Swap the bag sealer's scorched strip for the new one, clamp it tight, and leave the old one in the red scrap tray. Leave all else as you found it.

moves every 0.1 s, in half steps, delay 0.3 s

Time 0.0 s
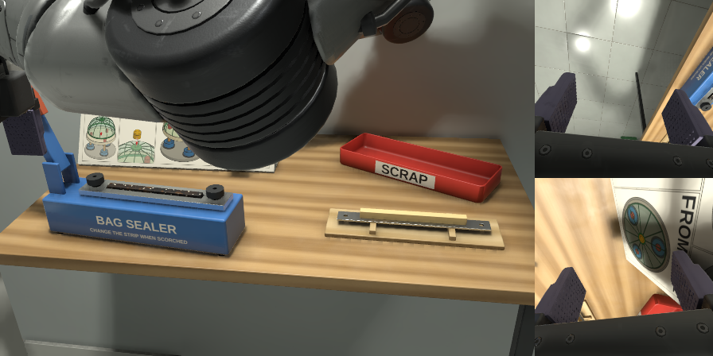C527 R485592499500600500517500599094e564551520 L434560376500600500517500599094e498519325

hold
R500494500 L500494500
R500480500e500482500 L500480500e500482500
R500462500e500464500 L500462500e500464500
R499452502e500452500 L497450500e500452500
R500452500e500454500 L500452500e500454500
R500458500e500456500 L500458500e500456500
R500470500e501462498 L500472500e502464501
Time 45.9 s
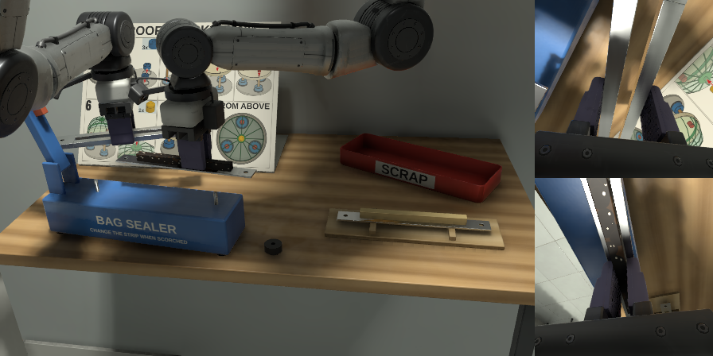C527 R475593446500600500533500594011e553551470 L435594479500600500483500599042e422543398

R597512533500510500500e598480528
R593514533500510500500
R589514536500510500500
R587514536500508500500
R587514536502508500500
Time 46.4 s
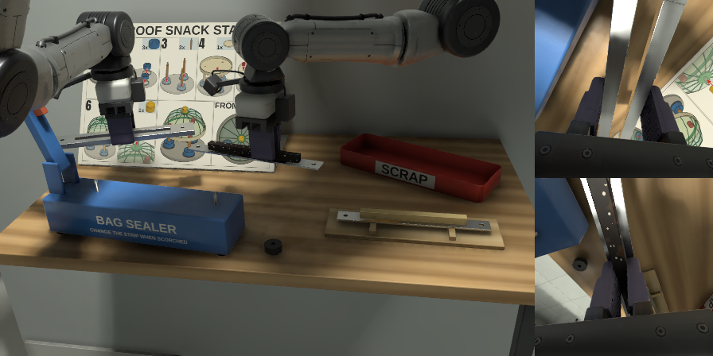C527 R501595455500600500542500591011e580548477 L435594479500600500483500599042e422543398

R587516534502508500500
R587516534500510500500
R587516534500510500500e572448533
R589514534500508500500
R587514536500508500500
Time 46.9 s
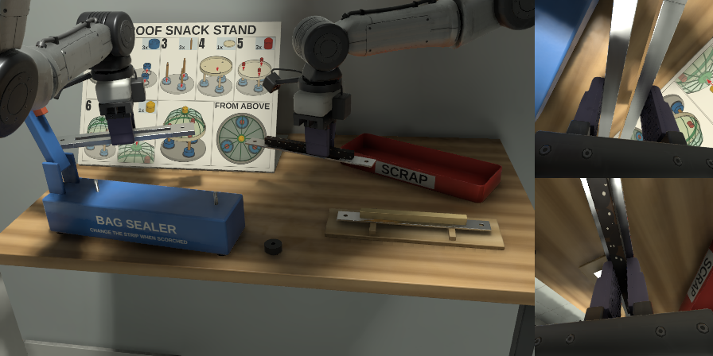C527 R524599465500600500548500587011e602539484 L435594479500600500483500599042e422543398

R587514536500508500500
R587516534500510500500
R587516534500510500500
R587514534500508500500
R585514535500508500500
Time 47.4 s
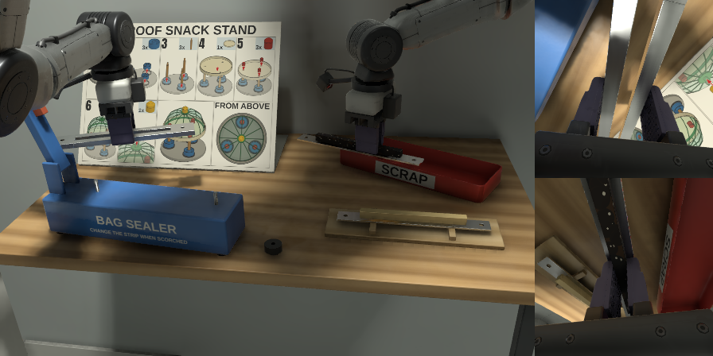C527 R546603474500600500555500583011e620525492 L435594479500600500483500599042e422543398

R578512532500508500500
R560510522500506500500
R541506515502504500500
R519504507
hold
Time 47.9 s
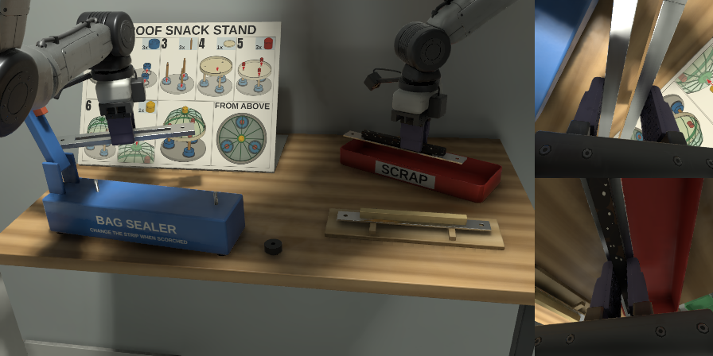C527 R566606482500600500561500579011e631510498 L435594479500600500483500599042e422543398

R500500502
hold
R500502500
R500518500
R498536500498500500500
R498548500
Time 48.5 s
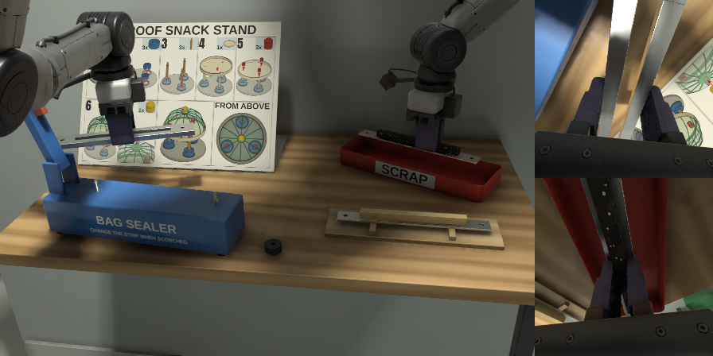C527 R574607485500600501563499578011e633507499 L435594479500600500483500599042e422543398

R498550500
R502542500e483524495
R500528500e488518498
R500514502e494510499
Re498504498
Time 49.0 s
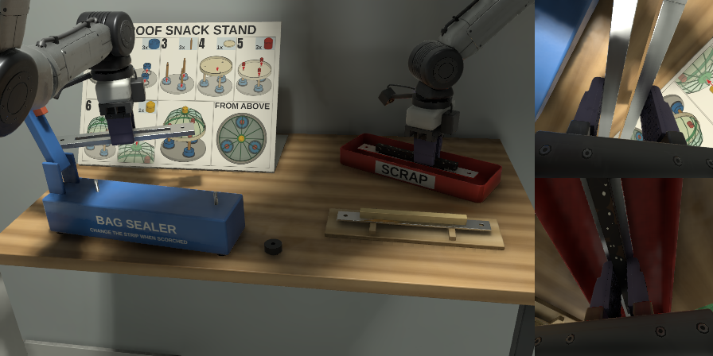C527 R573616486500600500563500578011e630512496 L435594479500600500483500599042e422543398

hold
hold
R500500500500500500515
hold
hold
hold
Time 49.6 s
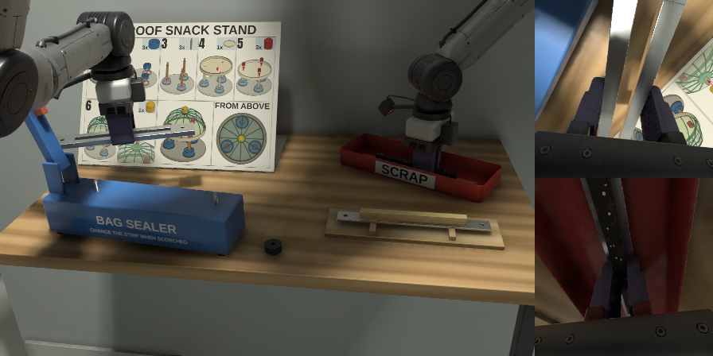C527 R574620486500600500563500578011e628514496 L435594479500600500483500599042e422543398

hold
hold
R500496500
R500482500
R500466500
R500448498
